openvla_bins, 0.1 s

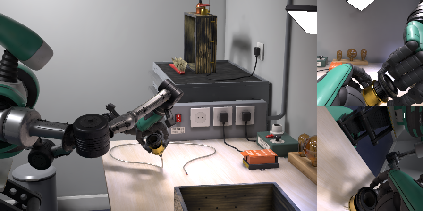R -16 114 1781, 24 63 74, -97 23 11, 43, tips 15 7 124, 15 86 125, 6 44 67, -10 41 59, -21 39 53. L -7 138 1815, 39 72 -57, -90 42 -9, 40, tips 14 -19 124, 21 -73 125, 4 -76 125, -12 -68 122, -28 -70 109. Camera 1455, 0 -97 -24

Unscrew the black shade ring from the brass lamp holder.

128 128 128 130 131 133 117 128 128 128 128 127 128 128 128 129 128 128 129 128 128 128 128 128 128 128 128 128 66 128 128 128 128 128 128 128 128 128 128 128 128 128 128 128
